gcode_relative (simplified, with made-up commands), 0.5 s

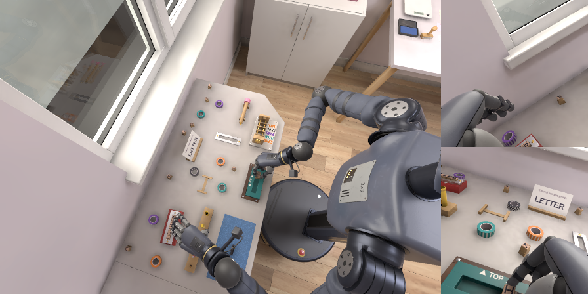R 373 19 831, 3 42 -91, 99 11 8, 3, tips 15 33 124, 16 58 125, 7 45 63, -10 43 56, -22 42 51. L 519 321 934, 36 -22 -91, -93 1 -37, 96, tips 15 12 123, 21 -106 124, 4 -106 125, -13 -107 122, -28 -104 102. Base. Camera 407 282 1720, 18 -32 -93, -90 -44 -2

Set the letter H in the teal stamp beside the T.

T1 G91 G1 X0.9 Y-1.9 Z-9.8 A0.0 B0.0 C0.0 S0.0
